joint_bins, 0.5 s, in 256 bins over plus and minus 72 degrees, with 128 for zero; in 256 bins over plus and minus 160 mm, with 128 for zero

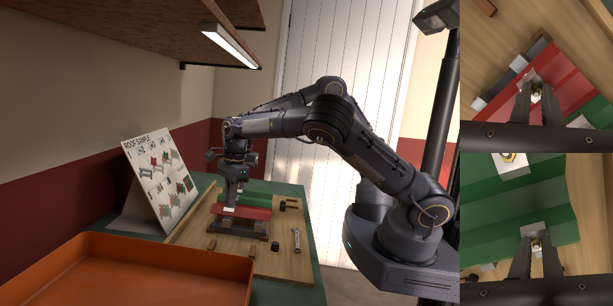R joints -33 49 -30 75 3 64 111, 553 -98 104, 0 0 -100, 98 -19 0, 12. L joints 8 52 42 75 -52 78 -98, 554 103 104, 0 0 -100, 64 -77 0, 12. Torso joints 510. Base. Camera 428 1059 439, 14 -97 -19, -98 -16 9

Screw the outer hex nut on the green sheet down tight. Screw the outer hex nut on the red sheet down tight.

123 131 118 128 137 129 168 53 131 131 136 128 122 132 86 53 127 128 128 128
